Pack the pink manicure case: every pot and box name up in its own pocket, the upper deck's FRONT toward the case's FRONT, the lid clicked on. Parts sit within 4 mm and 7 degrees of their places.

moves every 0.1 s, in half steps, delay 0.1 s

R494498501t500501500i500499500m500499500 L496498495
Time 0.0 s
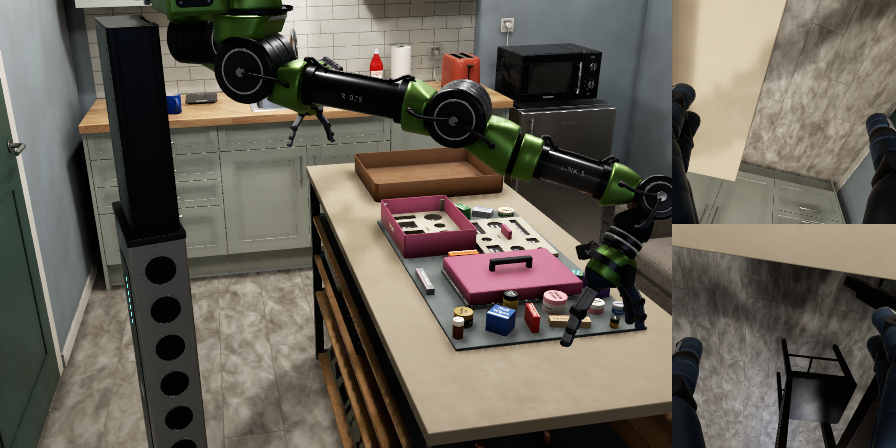C522 R611653507500600500592500539126t500425646i512574647m488574647e550566539 L477653821500600500408500461126t500575645i512426647m488426647e456582751

R498498496499504497500t500509500i500491500m500491500 L503500495502500497500
R505500489496510492500t500512500i500488500m500488500 L513506495505502493500
R516502477492520483500t500511500i500489500m500489500 L531516494508504488500
R525504464488530475500t500510499i500490499m500490499 L547524488514506483500
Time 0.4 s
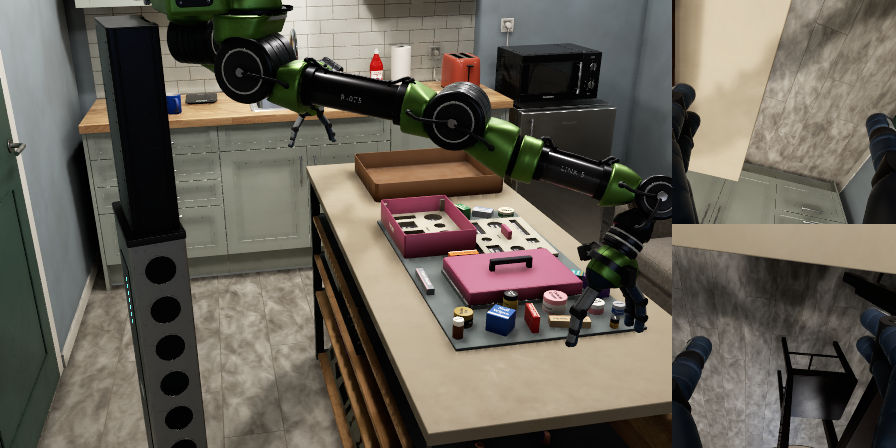C522 R612653506502600499593498536111t500435646i512563647m488563647e550567539 L479654821502600501408502461126t500575645i512426647m488426647e456584750

R533504452487540469500t500511500i500489500m500489500e479564488 L561526481517508478500
R539502437483550461500t500511500i500489500m500489500 L573528465523512470500
R538498427483560454500t500512500i500488500m500488500 L582524452527516465500
R532492418482570452500t500511500i500489500m500489500 L582516430529518462500
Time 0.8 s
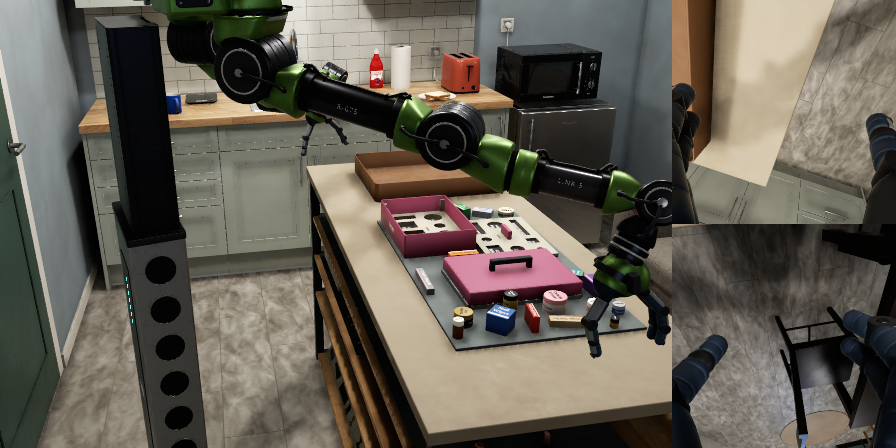C522 R619654498519597487598482513086t500448646i512551647m488551647e547575537 L490658818516598512407519467126t500575645i512426647m488426647e456598742

R524488415483574450500t500511500i500489500m500489500 L576502414528518459500
R512486416486578449500t500511500i500488500m500488500 L564484393529520457500
R501484418490580452500t500512500i500488500m500488500 L552470378528522456500
R485484422494580452500t500511500i500489500m500489500 L539452362528524456500
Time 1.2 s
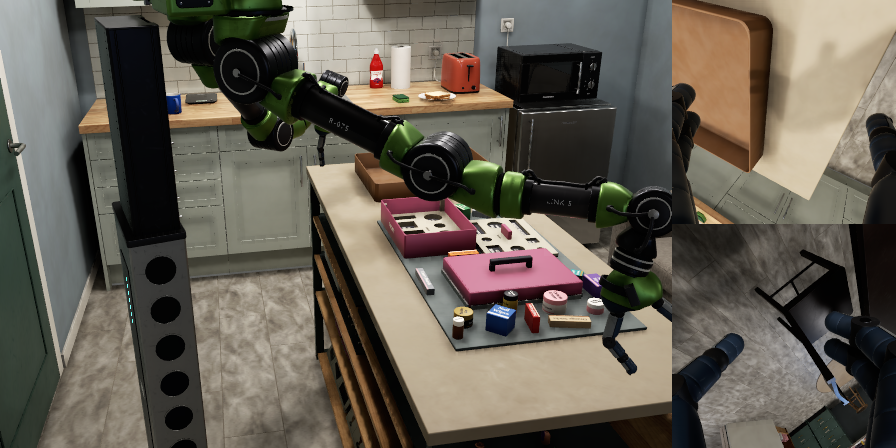C522 R624652482536587465585454474059t500461646i512537647m488537647e541587533 L504659803541588524412545483126t500575645i512426647m488426647e452620724

R475486427497582454500t500509498i500494499m500494499 L527440351528524456500
R459492436501582457500t500503500i500497500m500497500 L511428345527524458500
R449494443504584459500t500508498i500493499m500493499 L498418344524524461500
R438500453510584461500t500517495i500486497m500486497 L485412344522522464500
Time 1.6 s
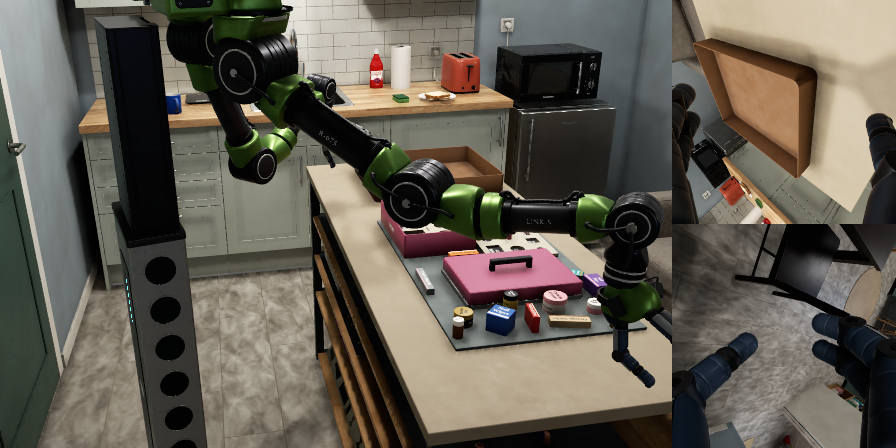C522 R620650469536576446549436441042t500471645i512529647m488529647e534598531 L509648777565570530426567504126t500575645i512426647m488426647e441636701

R431506462513584463500t500504499i500497499m500497499 L476410350519522465500
R424514472518584466500t500494502i500504501m500504501 L472414364516520470500
R418518482523584467500 L471422383514518473500
R412524493526584469500 L476440415511514481500
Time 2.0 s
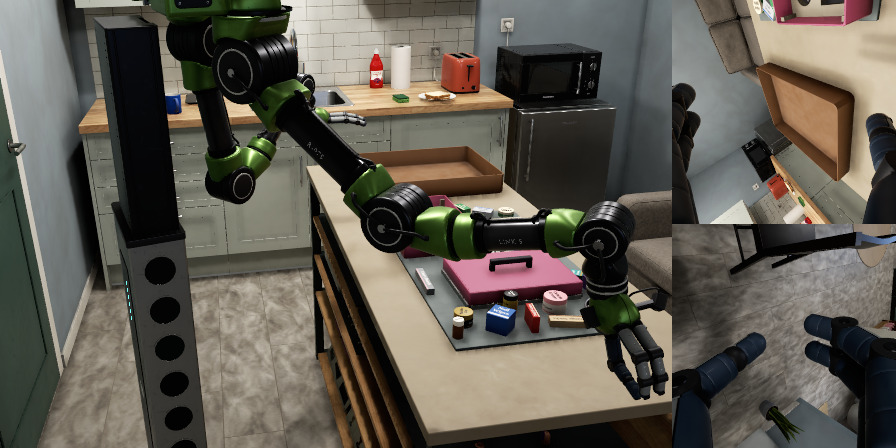C522 R608652462522575437499436423033t500475644i512525646m488525646e525609530 L505633751580553528441578521126t500575645i512426647m488426647e428643682

R412530505530582470500 L482458444506508487500
R413534518535582473500 L489478473
R413538528539582476500
R414540540542580478500 L496498499501502498500
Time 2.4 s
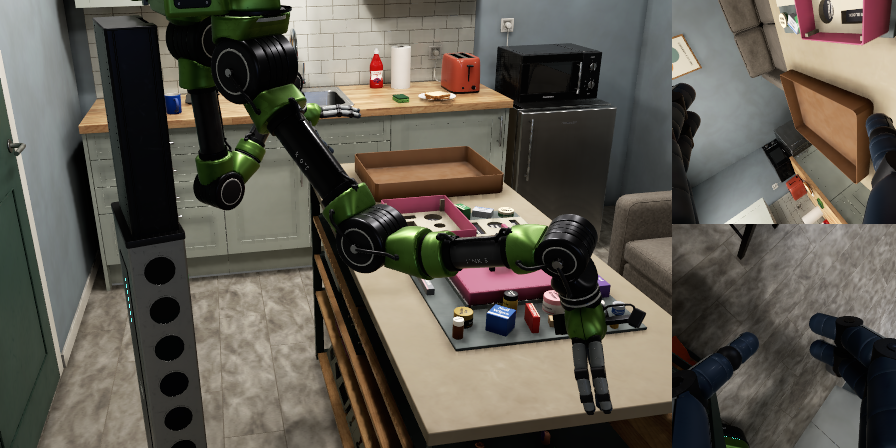C522 R593658463506584446451455425039t500471646i512528647m488528647e514619531 L503626741585546526448581526126t500575645i512426647m488426647e422644674

R416540549545578480500
R420536559550576481500
R425530563551574482500 L497498501
R436524568550566483500
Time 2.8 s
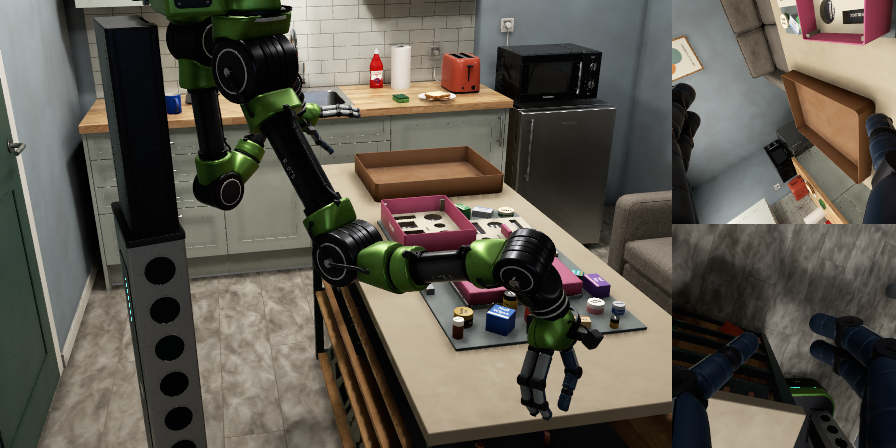C522 R579665473497595470417481448039t500471646i512528647m488528647e503627534 L503626741585545526449581527126t500575645i512426647m488426647e422644674

R447518563546558486500
R462510552536544490500
R475506536526530494500
R486500520
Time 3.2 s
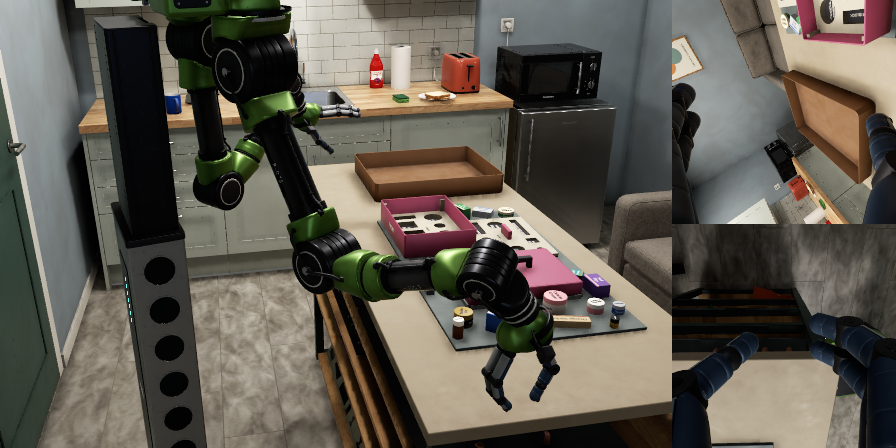C522 R571668483499600496403498476039t500471646i512528647m488528647e494633539 L503625741585545526449581527126t500575645i512426647m488426647e422644674

hold
hold
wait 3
L494500501
R494496501 L493500503
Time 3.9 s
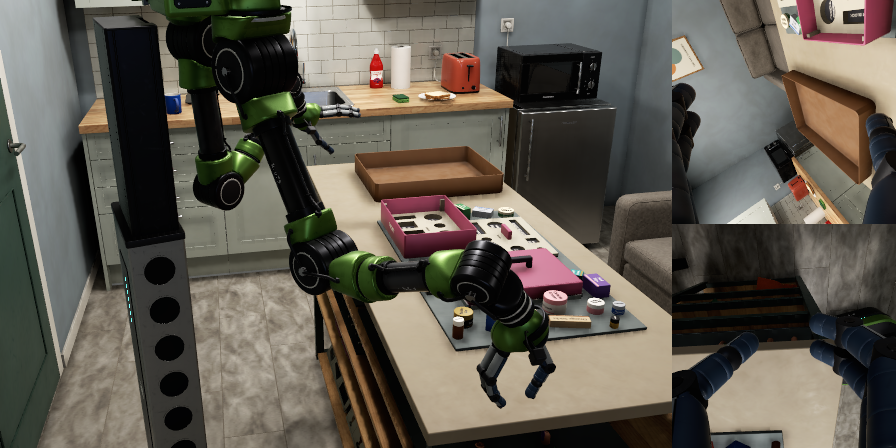C522 R570668485500600500402500480039t500471646i512528647m488528647e492634540 L503625741585545526449581527126t500575645i512426647m488426647e422644674

hold
hold
hold
hold
B500501503
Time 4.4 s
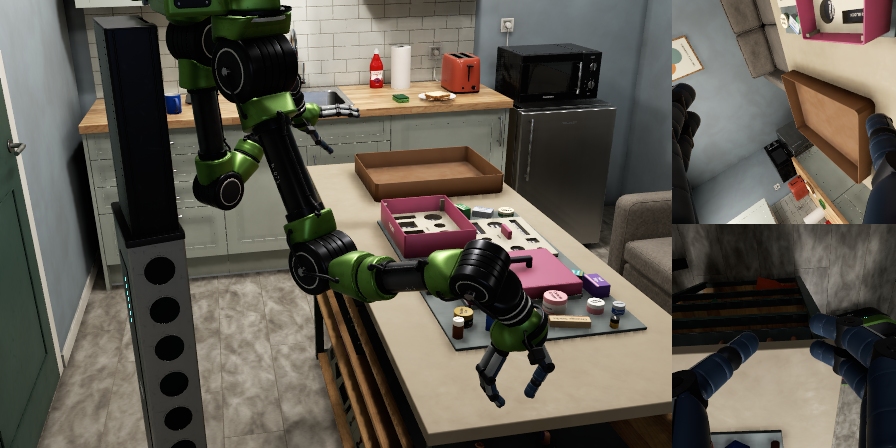C522 R569668485500600500402500480039t500471646i512528647m488528647e492634540 L503626741585545526449581527126t500575645i512426647m488426647e422644674

B501506513
B501513527
B502519542
B502524554
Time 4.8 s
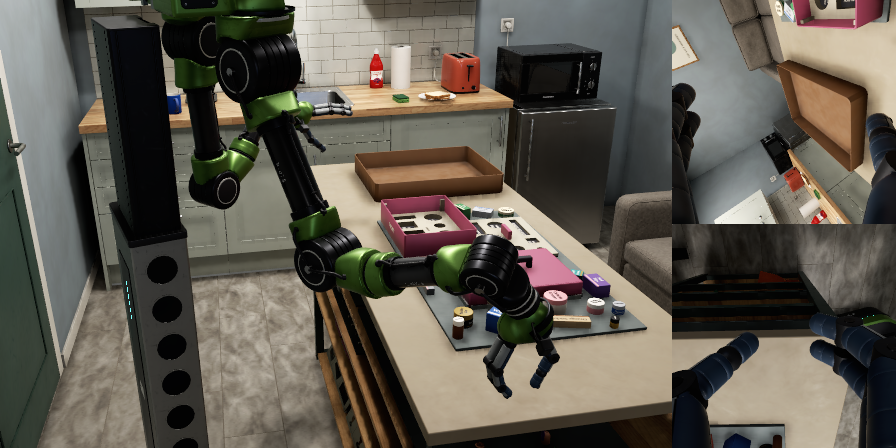C522 R575669496500600500403500475039t500471646i512528647m488528647e494634545 L495625748584545531447581525126t500575645i512426647m488426647e419644676

B503529563
B502532569
B502533574
B502533575
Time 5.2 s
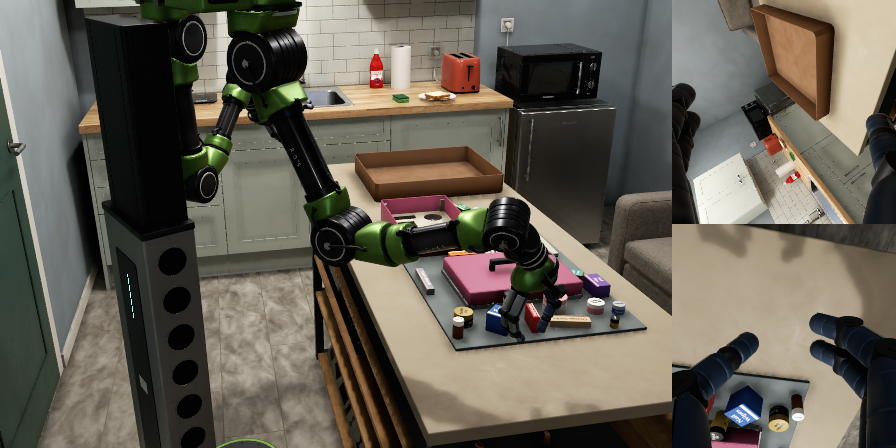C522 R590668540500600500410500456039t500471646i512528647m488528647e501634570 L463626772576545546444581514126t500575645i512426647m488426647e403644686

B502533573
B502530567
B502527559
B502522548
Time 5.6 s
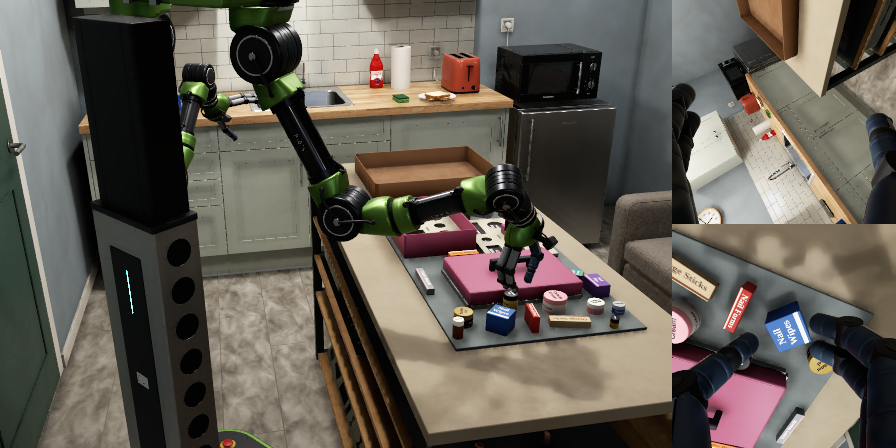C522 R596668584500600500420500440039t500471646i512528647m488528647e503634601 L427626788567545559442582503126t500575645i512426647m488426647e383644693

B502516536
B501509522
hold
hold
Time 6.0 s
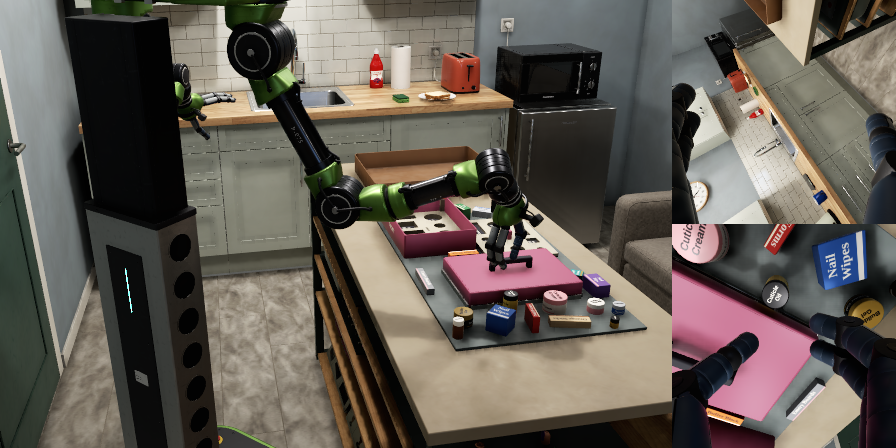C522 R595667611501600499427500432039t500471646i512528647m488528647e501634617 L404626795559545567442582496126t500575645i512426647m488426647e372644695

hold
hold
hold
hold
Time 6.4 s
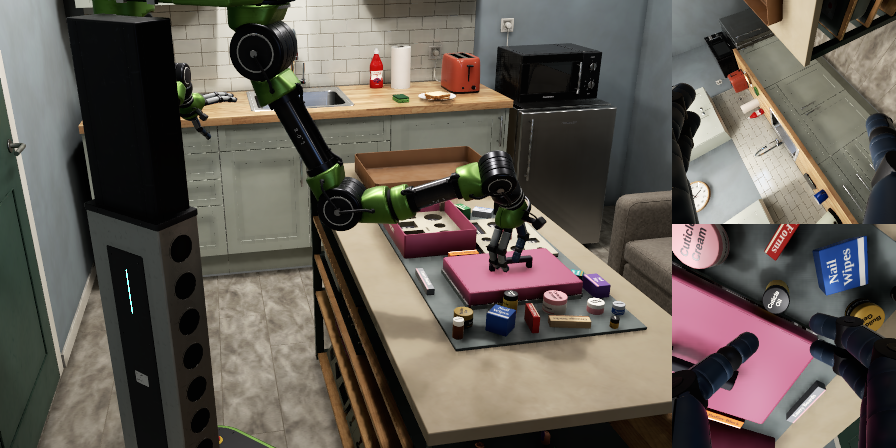C522 R596668610500600500427500432039t500471646i512528647m488528647e501634617 L406625794559545567442581496126t500575645i512426647m488426647e372644695

hold
hold
hold
hold
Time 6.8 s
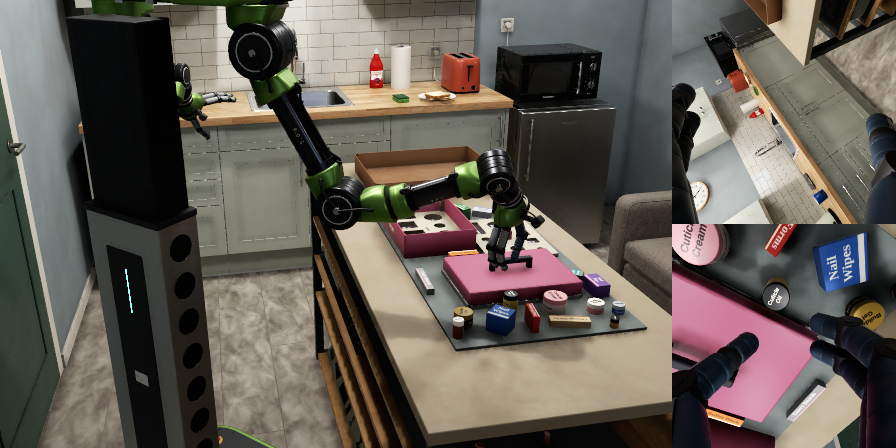C522 R596668610500600500427500432039t500471646i512528647m488528647e501634617 L405626794559545567442582496126t500575645i512426647m488426647e371644695

hold
hold
R500500500500504500500
R506504499500510500500
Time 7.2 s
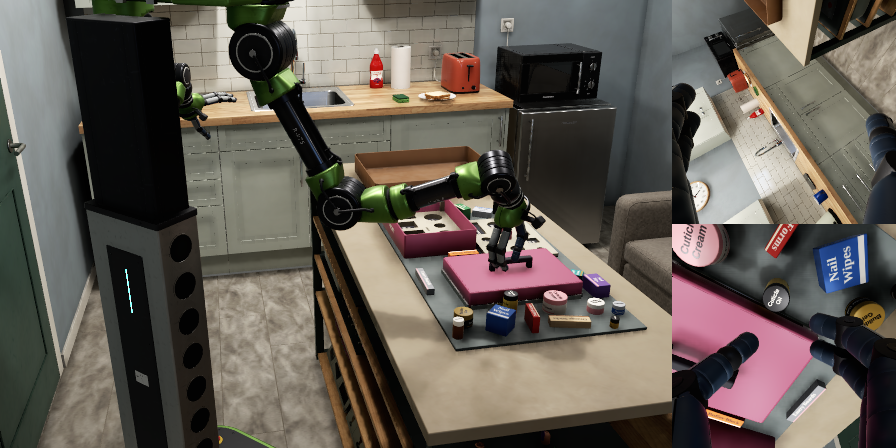C522 R596668610500600500427500432039t500471646i512528647m488528647e501634617 L405626794559545567442581496126t500575645i512426647m488426647e371644695

R511520498500518500500
R517540497500524500500
R516560499500524500500
R510570500500518500500
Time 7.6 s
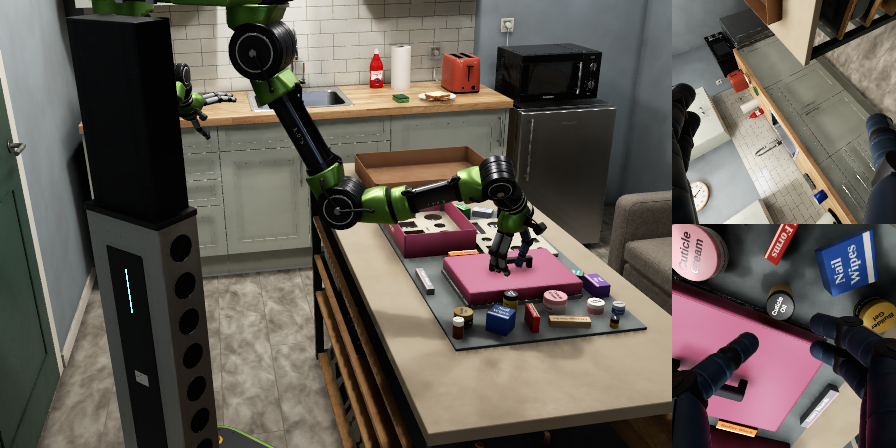C522 R598673610500600500420500440039t500471646i512528647m488528647e502634617 L405626794559545567442581496126t500575645i512426647m488426647e371644695

R503560499
R500542500499504497500
R498522499499502497500
hold
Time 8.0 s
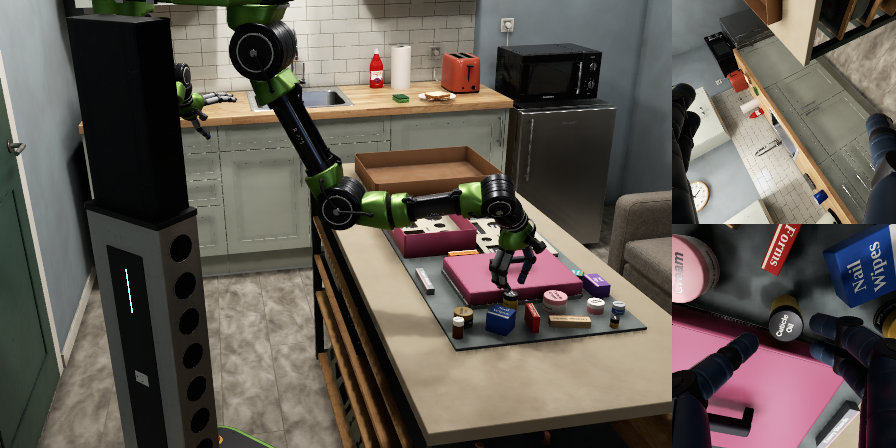C522 R600683610500600500416500445039t500471646i512528647m488528647e501635618 L405626794559545567442581496126t500575645i512426647m488426647e371644695

hold
hold
R498512499
R498526499
R497532498
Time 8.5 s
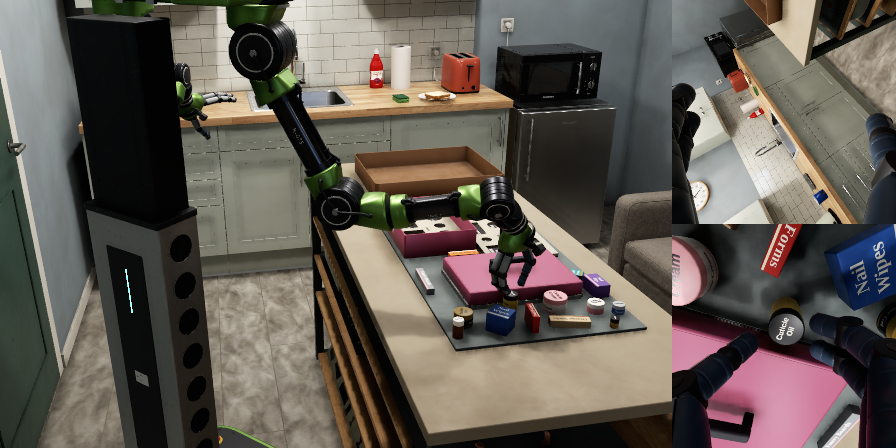C522 R600684610500600500416500445039t500471646i512528647m488528647e500635618 L405626794559545567442581496126t500575645i512426647m488426647e371644695

R496530499t500504500i500496500m500496500
R497518501500500500500t500505500i500495500m500495500
R497508501t500505500i500495500m500495500
Rt500505500i500495500m500495500
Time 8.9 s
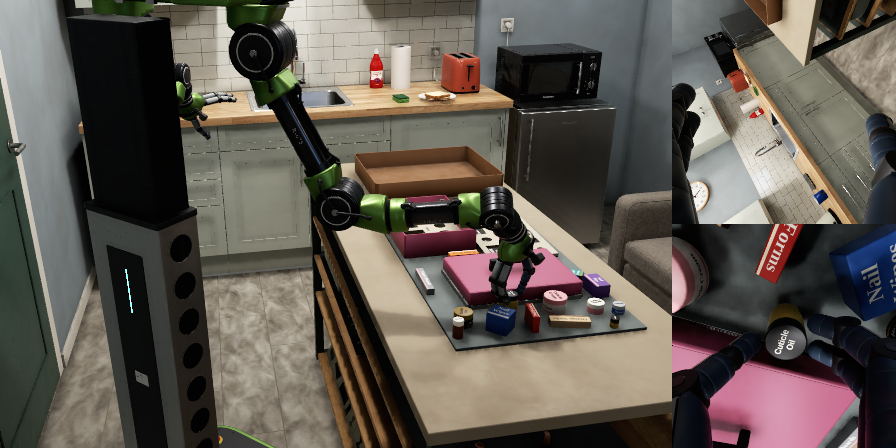C522 R600689610500600500416500445034t500474646i512525647m488525647e500635618 L405626794559545567442581496126t500575645i512426647m488426647e371644695

Rt500505500i500495500m500495500
Rt500505500i500495500m500495500
Rt500502499i500499499m500499499
Rt500505498i500497499m500497499
Rt500508497i500494498m500494498
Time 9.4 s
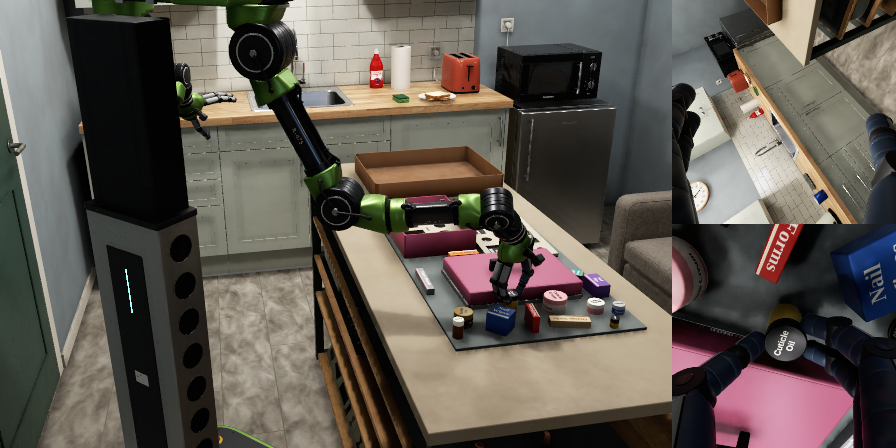C522 R600690610500600500416500445026t500478646i512521647m488521647e500635618 L405626794559545567442581496126t500575645i512426647m488426647e371644695

Rt500509497i500493498m500493498
R498494499m500492498
R498480499i500493498
R497460501
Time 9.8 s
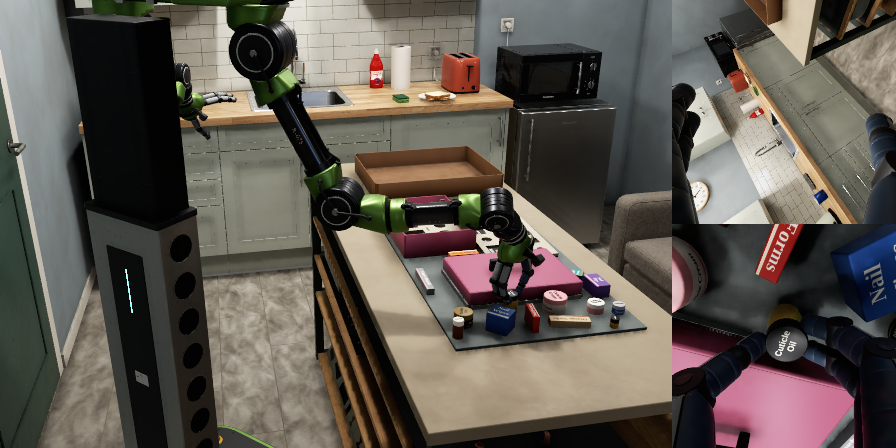C522 R600690610500600500416500445024t500479645i512521647m488521647e500635618 L405626794559545567442581496126t500575645i512426647m488426647e371644695

R496428502
R494402508500498500500
R491394530500494500500
R485402557500488500500
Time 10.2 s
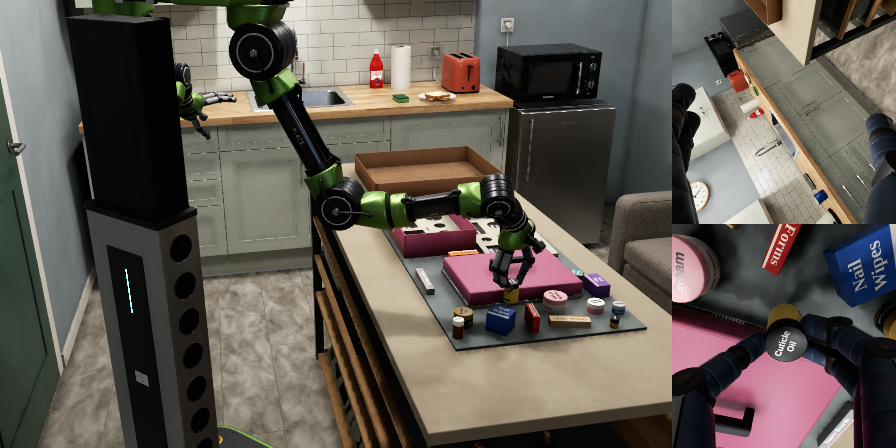C522 R600680610500600500416500445024t500479645i512521647m488521647e501635618 L405625794559545567442581496126t500575645i512426647m488426647e371644695

R478434596500482500500
R472462626500476500500
R467486647502472501500
R464494655502470501500
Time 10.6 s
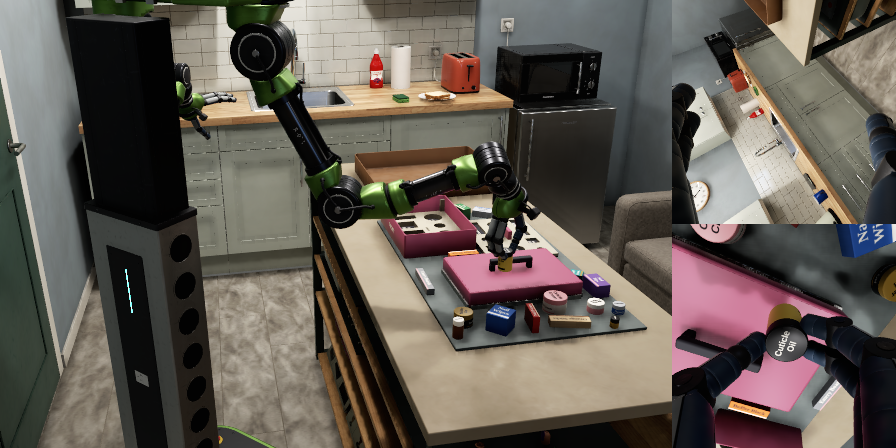C522 R597667624501600500422500438024t500479645i512521647m488521647e500635622 L405625794559545567442581496126t500575645i512426647m488426647e371644695

R466498656502470501500
R464498655500470500500
R464498655500470500500
R466498656500470500500
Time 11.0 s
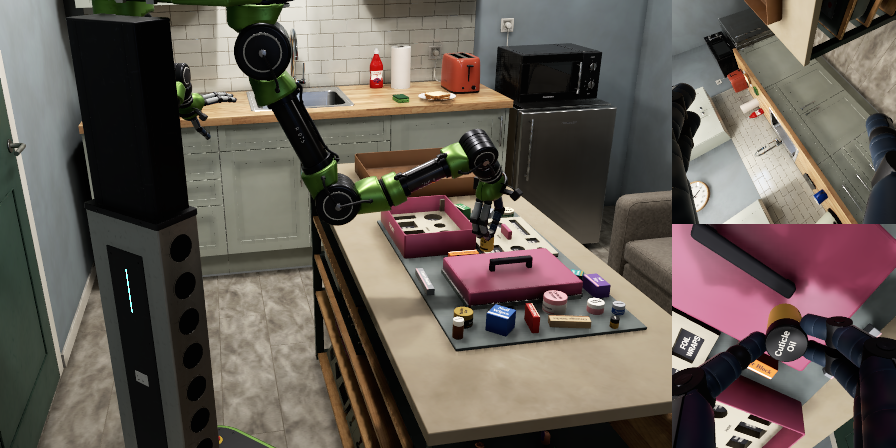C522 R592666651500600500434500425024t500479645i512521647m488521647e498636630 L405626794559545567442581496126t500575645i512426647m488426647e371644695

R465498658502470501500
R465498658502470501500
R466498656503470499500
R466498656503470499500
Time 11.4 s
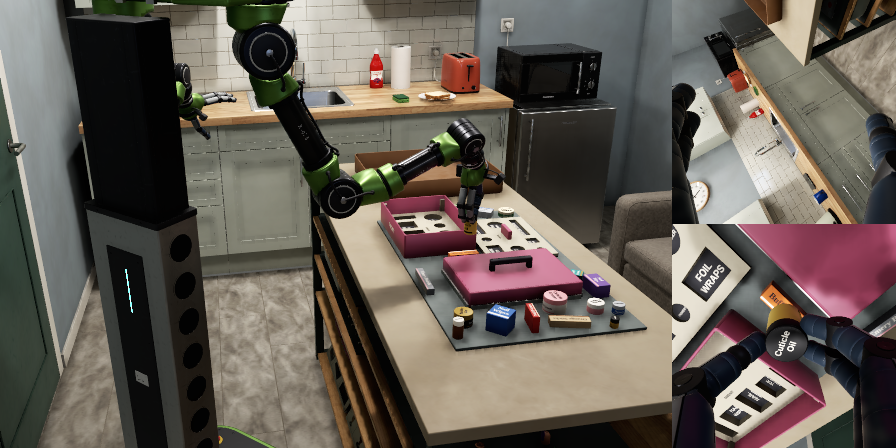C522 R586666679500600499449499414024t500479645i512521647m488521647e498635638 L405626794559545567442581496126t500575645i512426647m488426647e371644695

R466500656503470499500
R466504656502472501500
R466524652500472500500
R468544645500472500500
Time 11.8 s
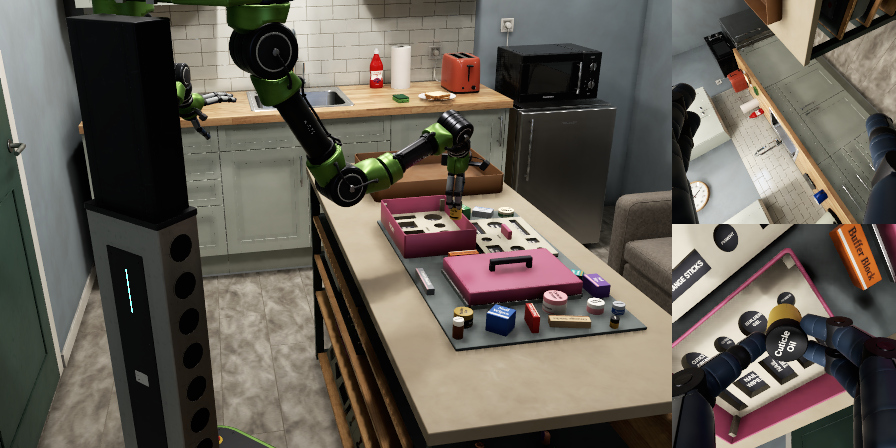C522 R581667706500600499465499406024t500479645i512521647m488521647e501632649 L405626794559545567442581496126t500575645i512426647m488426647e371644695

R471564623501476498500
R477572598503480499500
R485564560
R492546529503494499500
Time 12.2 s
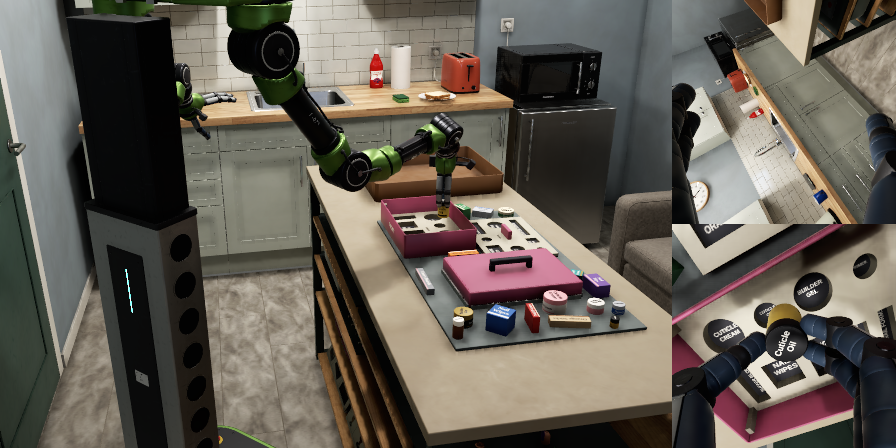C522 R576677729500600499480499402024t500479645i512521647m488521647e504627659 L405626794559545567442581496126t500575645i512426647m488426647e371644694

R496524509
hold
hold
hold
